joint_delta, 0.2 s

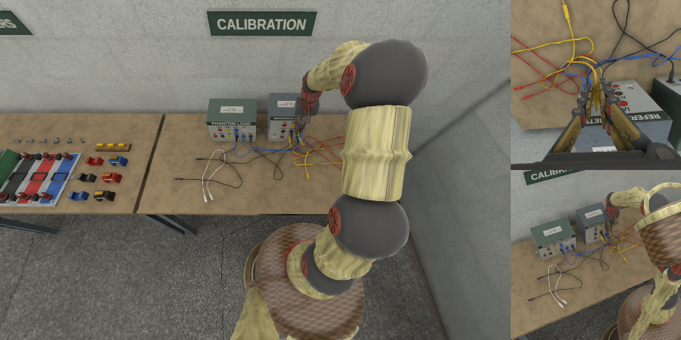R joints 8 16 29 88 -1 43 2, 629 -86 199, 7 -2 -100, 17 99 -1, 10. Torso joints 273. Base. Camera 42 185 925, 46 -5 -88, -10 -100 0

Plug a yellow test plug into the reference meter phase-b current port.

R488521514495509466468490 B500500500
